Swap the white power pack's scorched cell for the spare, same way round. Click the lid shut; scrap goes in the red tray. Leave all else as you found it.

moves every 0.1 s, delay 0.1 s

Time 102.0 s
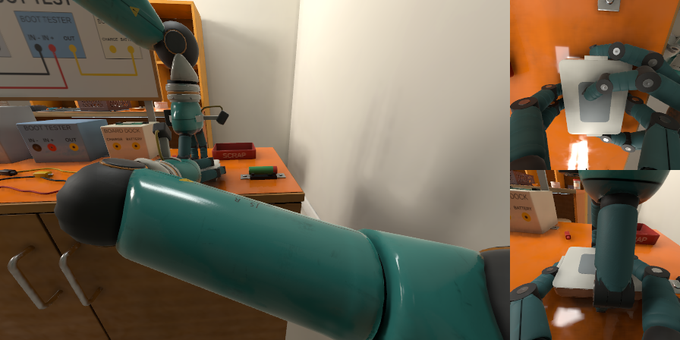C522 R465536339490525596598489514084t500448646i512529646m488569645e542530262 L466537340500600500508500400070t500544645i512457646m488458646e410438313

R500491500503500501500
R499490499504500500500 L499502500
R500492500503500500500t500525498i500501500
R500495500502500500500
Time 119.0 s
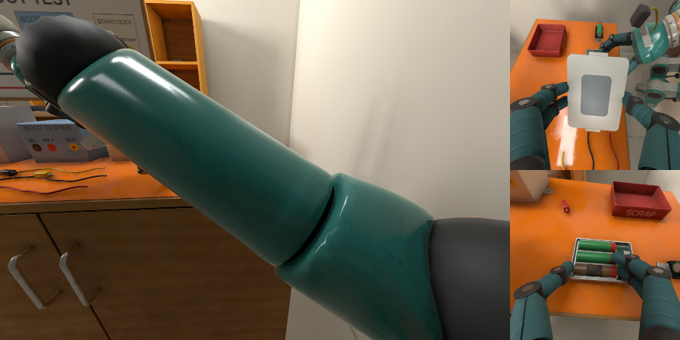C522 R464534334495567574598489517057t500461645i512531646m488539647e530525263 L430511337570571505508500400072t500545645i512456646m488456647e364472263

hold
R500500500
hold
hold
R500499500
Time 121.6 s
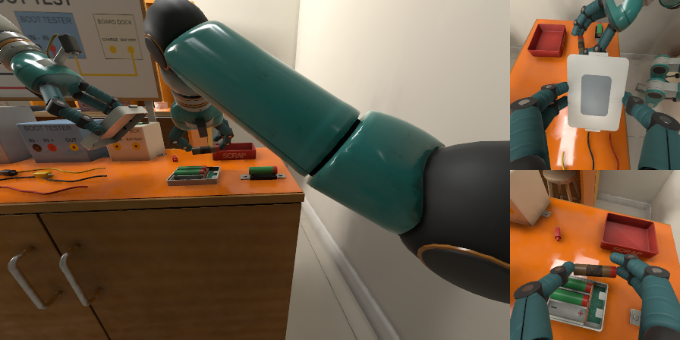C522 R472524354483568572593488534055t500462645i512529646m488539647e538516275 L430511337570571505508500400072t500545645i512456646m488456647e364472263

R518503547500491500500
R519504547500491500500
R517505543500493500500
R514505536500494500500
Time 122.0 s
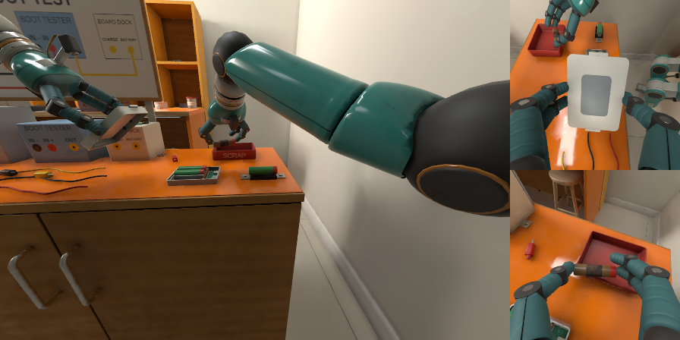C522 R481525377473568568588488547055t500462645i512529646m488539647e543505284 L430511337570571505508500400072t500545645i512456646m488456647e364472263

R509503525500495500500
R506502516
R503501507
hold
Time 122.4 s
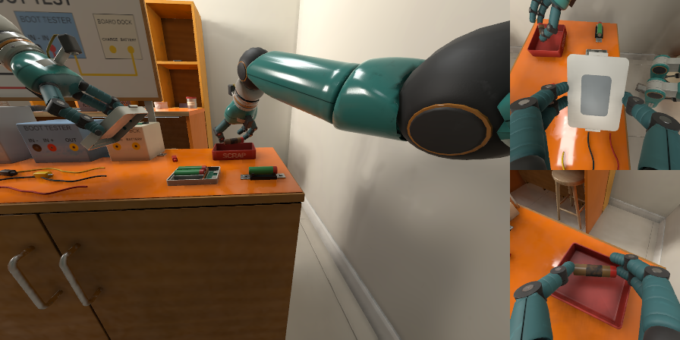C522 R484526386469568566585488551055t500462645i512529646m488539647e543499286 L430511337570571505508500400072t500545645i512456646m488456647e364472263

R500500500
hold
R499500500500499499500
hold
R500500500500500500500
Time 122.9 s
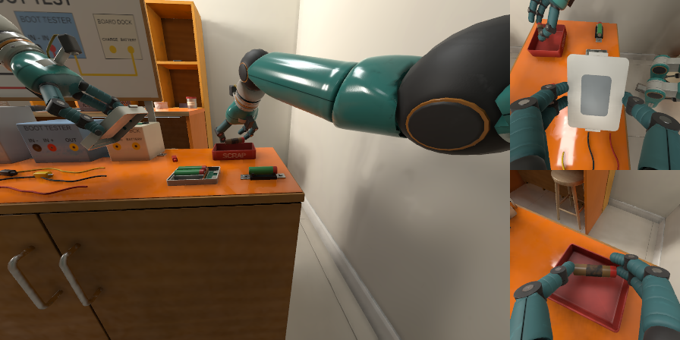C522 R484526387469569566585488552055t500462645i512529646m488539647e543499286 L430511337570571505508500400072t500545645i512456646m488456647e364472263

hold
R500503499
R499506497
R498510496500499500500
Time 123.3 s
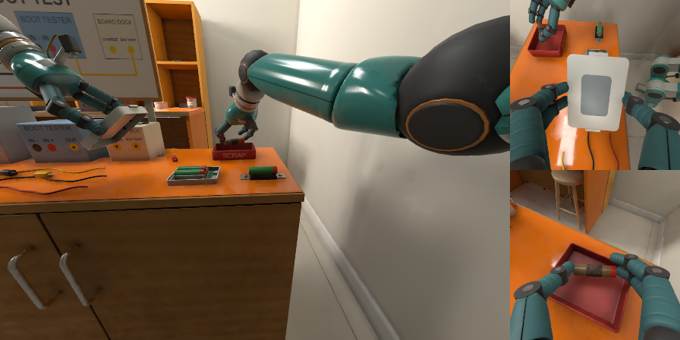C522 R484528386470569566585488552055t500462645i512529646m488539647e543500286 L430511337570571505508500400072t500545645i512456646m488456647e364472263

R498513496
R499514497
R499512498
R500509499
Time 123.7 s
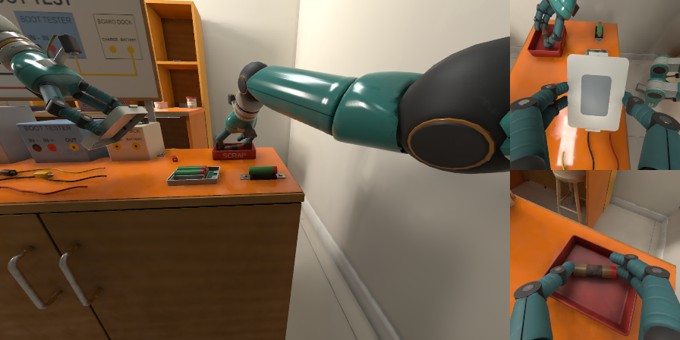C522 R483533385469569566584488552055t500462645i512529646m488539647e542503285 L430511337570571505508500400072t500545645i512456646m488456647e364472263

R500505500t500504500m500494500
Rt500501500m500498500
R501502500t500499500i500501500m500501500
Rt500498500i500503500m500502500
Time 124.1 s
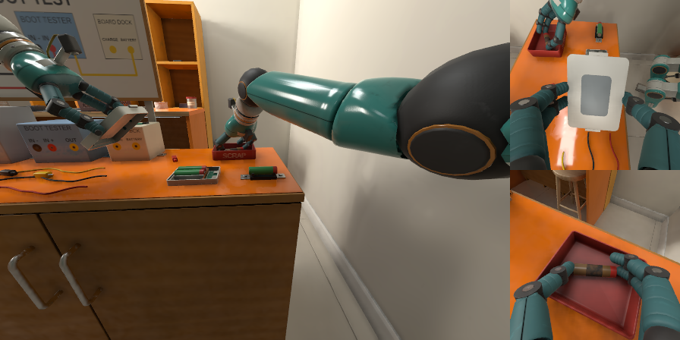C522 R483535385469569566584488552057t500461645i512529646m488540647e542503284 L430511337570571505508500400072t500545645i512456646m488456647e364472263

Rt500496500i500504500m500503500
Rt500495500i500505500m500504500
Rt500497500i500507500m500503500
Rt500499500i500509500m500499500
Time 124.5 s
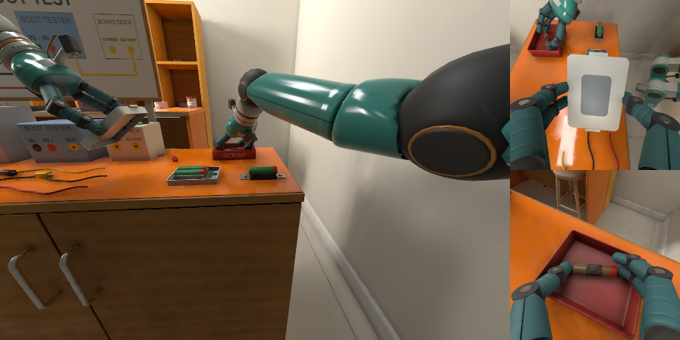C522 R484535385469569566584488552064t500457645i512534646m488543647e542503284 L430511337570571505508500400072t500545645i512456646m488456647e364472263

Rm500499500
hold
hold
R500496500i500501501
R500492500i500502501
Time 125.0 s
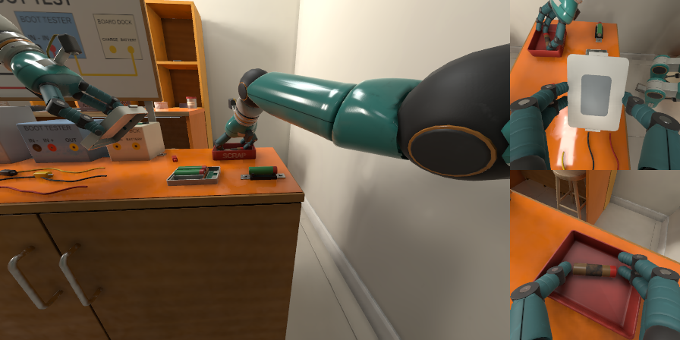C522 R484535385469569566584488552068t500456645i512541646m488542647e542503284 L430511337570571505508500400072t500545645i512456646m488456647e364472263

R501486498
R502482494500501500500t500498500i500502500m500502500e508500502
R506481487500503500500
R510481479500505500500t500497500i500502500m500503500
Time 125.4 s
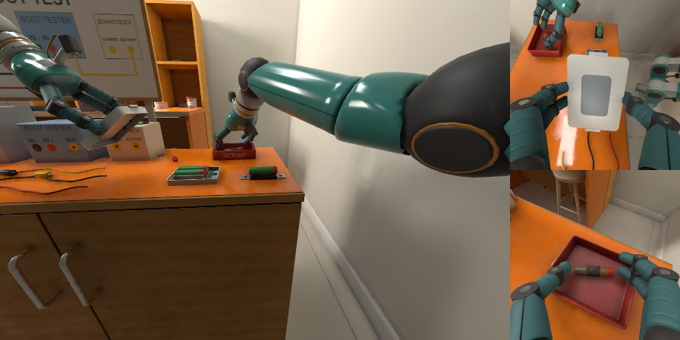C522 R484528383470568566585488551070t500456645i512543647m488543647e546504285 L430511337570571505508500400072t500545645i512456646m488456647e364472263

R514486469500507500500i500502500
R517492463501509500500t500497500i500503500m500503500
R519498459500510500500t500498500
R520501458500510500500t500497500i500503500m500503500e515527481
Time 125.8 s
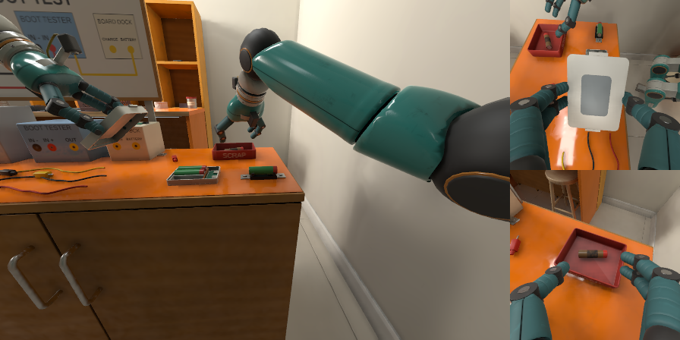C522 R490523372476568570589487543075t500453645i512545647m488545647e551512280 L430511337570571505508500400072t500545645i512456646m488456647e364472263

R520503458500510500500t500498500e514525480
R520505459500510500500e511524479
R518505463500509500500e508521480
R516505468500508500500e506517483
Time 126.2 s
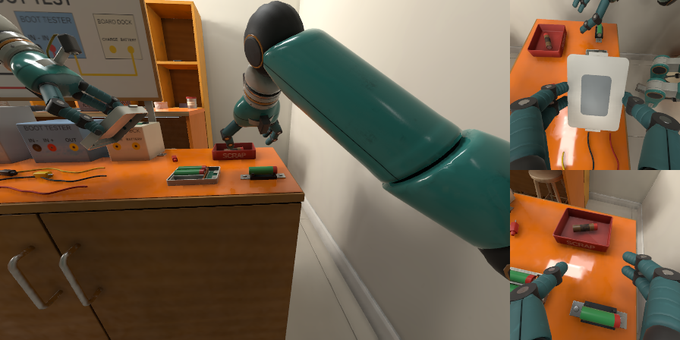C522 R500524352487567573595488528080t500451645i512548647m488548647e558526269 L430511337570571505508500400072t500545645i512456646m488456647e364472263

R511504477500506500500e504511488
R506503486499504500500
R503501493
hold
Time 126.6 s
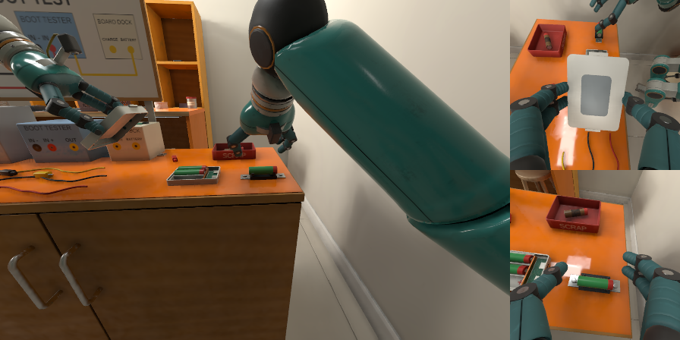C522 R504525343493567574597488520080t500451645i512548647m488548647e559529266 L430511337570571505508500400072t500545645i512456646m488456647e364472263

hold
hold
hold
R500503500t500504500i500498500m500498500
R501506498500501500500t500512500i500492500m500492500
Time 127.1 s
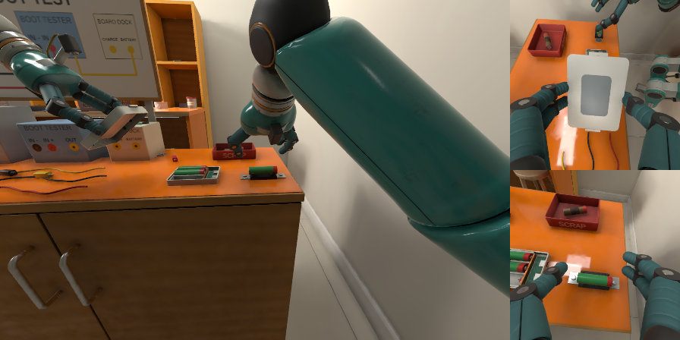C522 R504525343493567574597488520079t500451645i512548647m488548647e559529265 L430511337570571505508500400072t500545645i512456646m488456647e364472263

R502510497500502500500t500503500i500499500m500499500
R503513496500502500500t500513499i500490499m500490499
R503514497500502500500t500497500i500500499m500500499
R502513497i500501500m500501500
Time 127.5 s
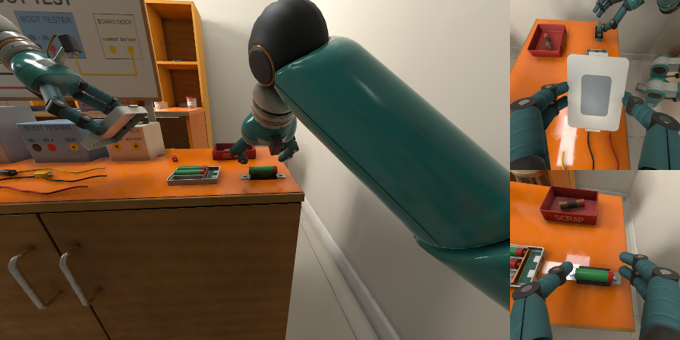C522 R506530341495567574598488518061t500462645i512540646m488540646e559532262 L430511337570571505508500400072t500545645i512456646m488456647e364472263

R501512498500501500500
R500508500
hold
R500501500
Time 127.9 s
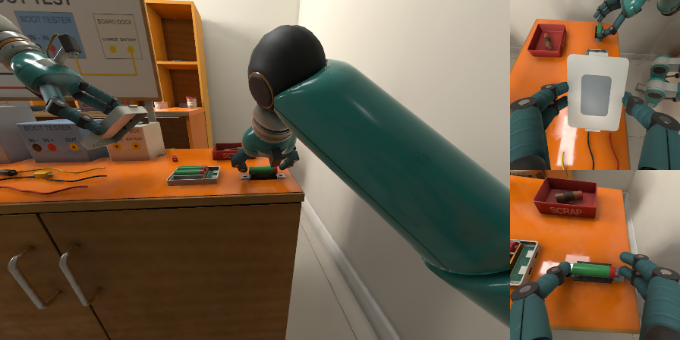C522 R506534341496567574598488517071t500455645i512544647m488544647e560534260 L430511337570571505508500400072t500545645i512456646m488456647e364472263

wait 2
Rt500508500i500492500m500492500
Rt500502500i500498500m500498500
Rt500506500i500496500m500496500
Rt500505500i500495500m500495500
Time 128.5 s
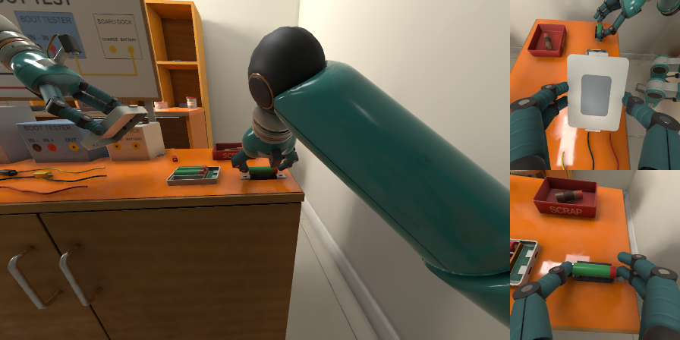C522 R506534341496567574598488517064t500459646i512540647m488540647e560534260 L430511337570571505508500400072t500545645i512456646m488456647e364472263

hold
Rt500499500i500495500m500500499
Rt500502500i500499500m500498500
Rt500506499i500498499m500495499
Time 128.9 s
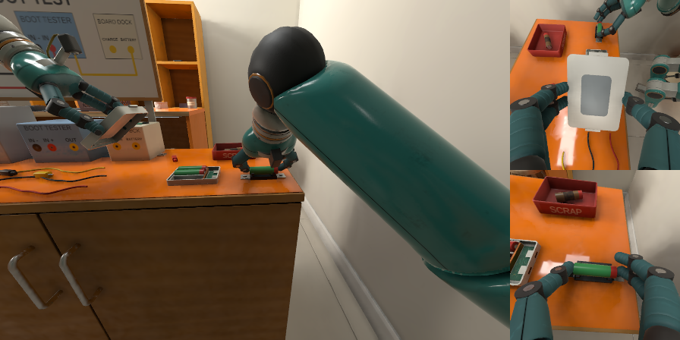C522 R506534341496567574598488517060t500461646i512535647m488540647e560534260 L430511337570571505508500400072t500545645i512456646m488456647e364472263

Rt500507499
Rt500507499i500498499m500494499
Ri500498500m500493499
hold
hold
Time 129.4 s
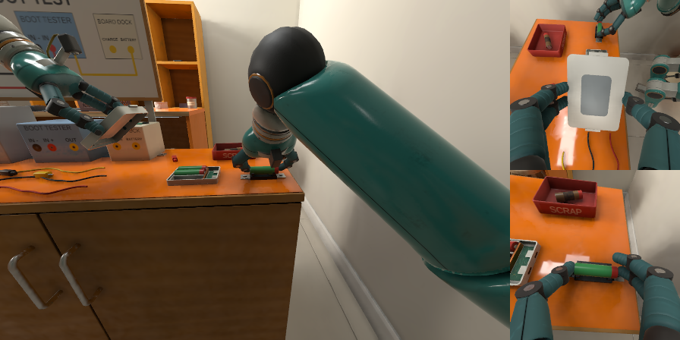C522 R506534341496567574598488517056t500463645i512532646m488540646e560534260 L430511337570571505508500400072t500545645i512456646m488456647e364472263

R500498500
R500496500
R498491500e500495506
R495488499
R487486498
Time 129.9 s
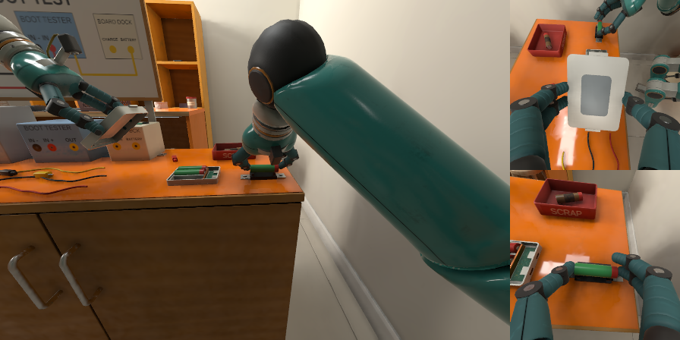C522 R505531341496567574598488517056t500463645i512532646m488540646e559532262 L430511337570571505508500400072t500545645i512456646m488456647e364472263

R477487496
R464490494
R456495493e468490507
R450499492e466489506
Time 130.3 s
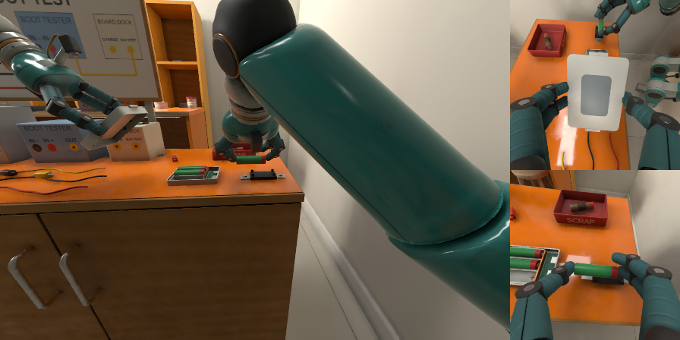C522 R493527339496567574598488517056t500463645i512532646m488540646e548529265 L430511337570571505508500400072t500545645i512456646m488456647e364472263

R449501491e464489502
R452502491e465490499
R457503493e470490498
R467504495501499500500
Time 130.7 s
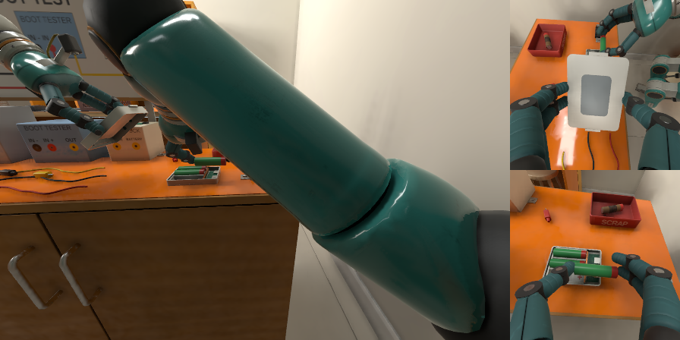C522 R472527335496567574598488516056t500463645i512532646m488540646e533524266 L430511337570571505508500400072t500545645i512456646m488456647e364472263

R477503496
R489502498
hold
hold
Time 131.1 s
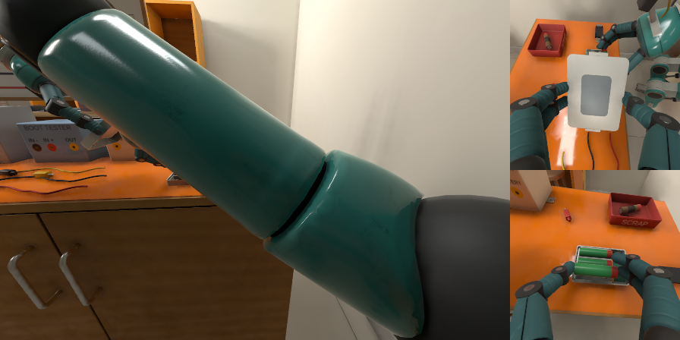C522 R464528334496567574598487517056t500463645i512532646m488540646e529522265 L430511337570571505508500400072t500545645i512456646m488456647e364472263

hold
hold
R500502499499500504500
R500505499499500508500
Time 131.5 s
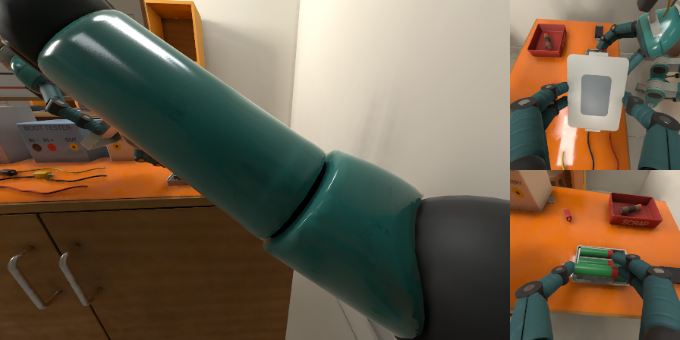C522 R464528334495567574598488517056t500463645i512532646m488540646e529523264 L430511337570571505508500400072t500545645i512456646m488456647e364472263

R501507499499499508500
R500508499499499507500
R501508499
R501507500
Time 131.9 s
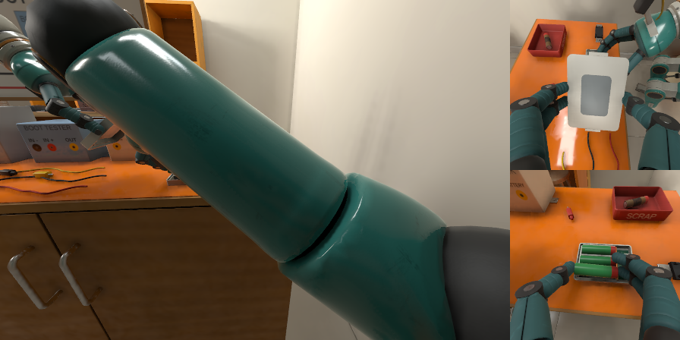C522 R464532334487567573598499518056t500463645i512532646m488540646e532527261 L430511337570571505508500400072t500545645i512456646m488456647e364472263

R502504500
R502502500
R501501500501500498500
R500502500501500496500
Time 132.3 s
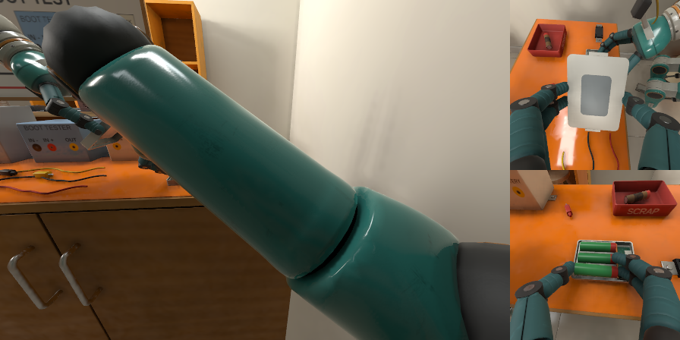C522 R465533334487567573598499518056t500463645i512532646m488540646e532527261 L430511337570571505508500400072t500545645i512456646m488456647e364472263

R500502500500500494500e498494505
R499503500500500493500
R499503500501500494500
R499502500501500496500
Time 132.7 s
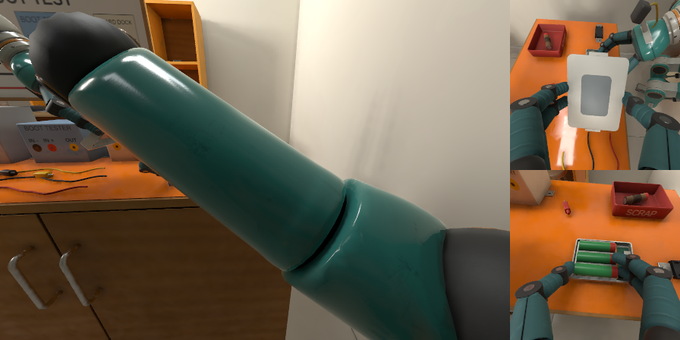C522 R465534334492567574598491518056t500463645i512532646m488540646e531526263 L430511337570571505508500400072t500545645i512456646m488456647e364472263

hold
Rt500504500m500494500
Rt500501500m500498500
Rt500499500i500501500m500501500
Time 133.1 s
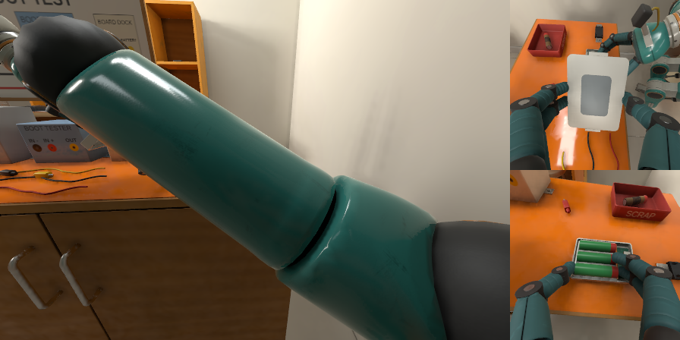C522 R464534334494567574598488518056t500464645i512532646m488541647e531525263 L430511337570571505508500400072t500545645i512456646m488456647e364472263

Rt500497500i500503500m500502500
Rt500496500i500504500m500503500
Rt500495500i500505500m500504500
Rt500493500i500508500m500503500
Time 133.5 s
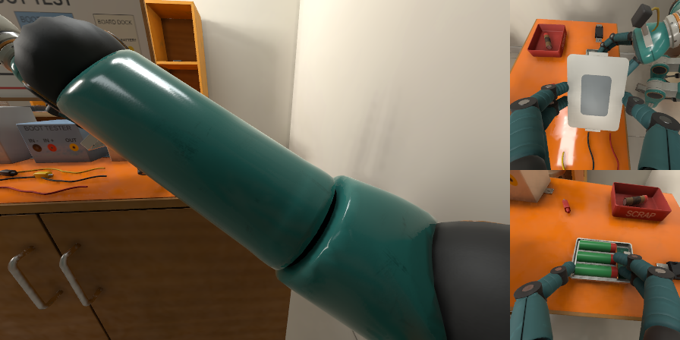C522 R464535334494567574598488518061t500461645i512535646m488544646e531525263 L430511337570571505508500400072t500545645i512456646m488456647e364472263

Rt500493500m500499500
Rt500494500m500497500
hold
Rt500500501
R500500500t500502500
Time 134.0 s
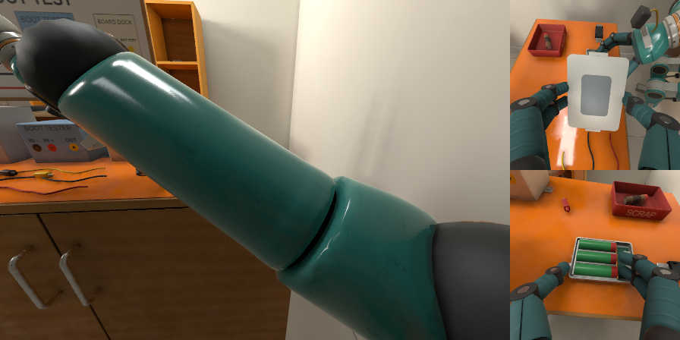C522 R464535334495567574598488518070t500455645i512542646m488543646e531525263 L430511337570571505508500400072t500545645i512456646m488456647e364472263

hold
Rt500502500i500501501
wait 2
R500498500
R501495500t500498500i500503500m500503500
R504492499500499500500
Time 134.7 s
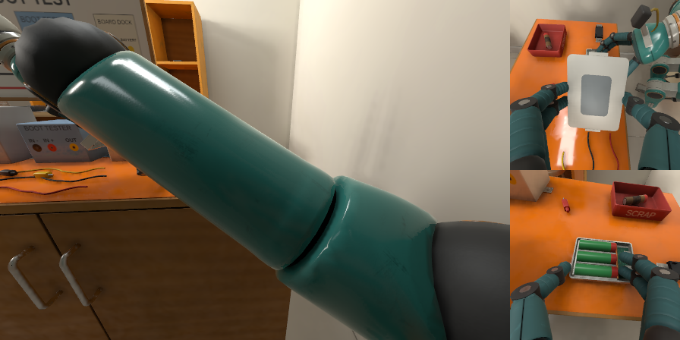C522 R465534334495567574598488518070t500456645i512543647m488543647e531525263 L430511337570571505508500400072t500545645i512456646m488456647e364472263

R508491497500497500500t500496500i500504500m500504500
R515492495501495500500t500496500i500503500m500503500 L503501500500500502500
R520492494502494500500t500496500i500504500m500504500e525510501 L508503500500500504500
R524493494502493501500t500496500i500504500m500504500e531511501 L515505500500499508500
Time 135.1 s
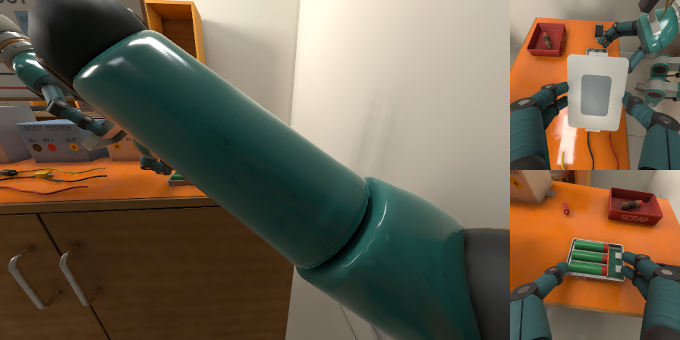C522 R470530332490565575596487524079t500451645i512547647m488547647e537527263 L431512337568573505508500400072t500545645i512456646m488456647e364471264

R526494493502491501500t500497500i500504500m500504500 L521507501500499511500
R527495493502491501500t500496500i500505500m500505500 L526508501500499514500
R527495493503491501500i500503500m500503500 L529510501500499517500
R527495493503491500500t500495500i500505500m500505500 L530511501500499518500
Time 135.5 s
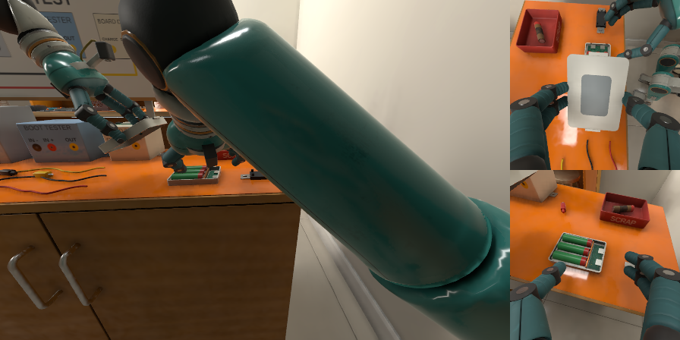C522 R481527329478562575592488536088t500447646i512552647m488552647e552532261 L441516337552585506509502400072t500545645i512456646m488456647e367462274

R527495493502492500500e535505495 L531511501500499517500
R524495493502492501500e532502495 L531511501500499517500
R520496494502493501500e527502494 L530511501500499517500
R514497496501495500500 L527510500500498515500
